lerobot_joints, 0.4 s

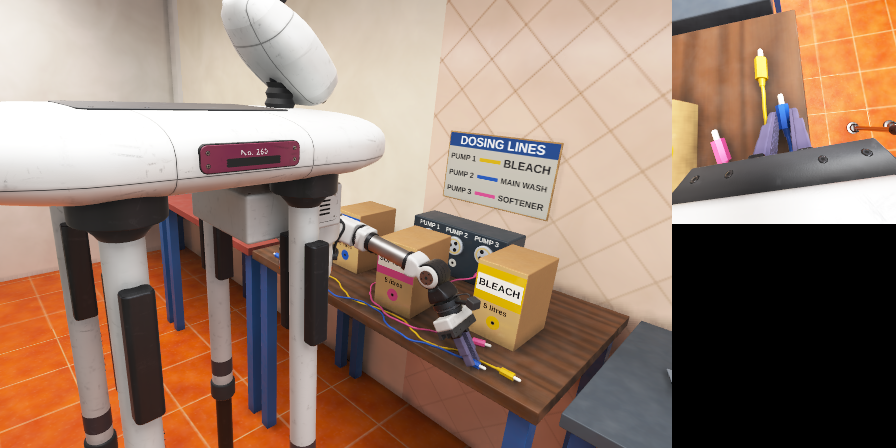R joints -49 86 105 133 104 47 -1, 578 -232 19, 6 -57 -82, -100 -9 -1, 16. Torso joints 674. Base. Camera -277 -638 624, 65 70 -30, 74 -67 5
{"j1.pos": -48.6, "j2.pos": 86.3, "j3.pos": 104.8, "j4.pos": 132.7, "j5.pos": 103.9, "j6.pos": 46.7, "j7.pos": -1.1, "grip.pos": 15, "t1.pos": 673.6, "forward.pos": 0.0, "left.pos": 0.0, "turn_left.pos": 0.0}

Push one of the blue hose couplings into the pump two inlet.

{"j1.pos": -57.5, "j2.pos": 91.4, "j3.pos": 97.0, "j4.pos": 137.5, "j5.pos": 91.0, "j6.pos": 50.2, "j7.pos": 1.8, "grip.pos": 0, "t1.pos": 673.5, "forward.pos": -0.1, "left.pos": 0.0, "turn_left.pos": 0.0}
